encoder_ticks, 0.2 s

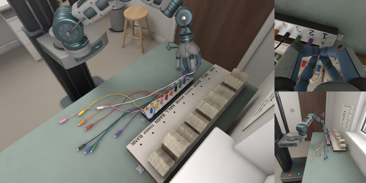R joints 9 -65 56 73 36 40 -23, 642 286 812, 43 -19 -89, 60 79 12, 5, tips 0 -12 153, 10 0 153, 0 12 154, -14 0 156. Torso joints 553. Camera 841 -270 1404, -43 41 -80, 74 68 -5
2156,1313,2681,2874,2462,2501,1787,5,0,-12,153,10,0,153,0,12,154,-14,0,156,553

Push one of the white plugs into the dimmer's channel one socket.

2156,1312,2689,2875,2459,2491,1794,0,0,2,145,-13,0,137,0,-13,137,15,0,136,553
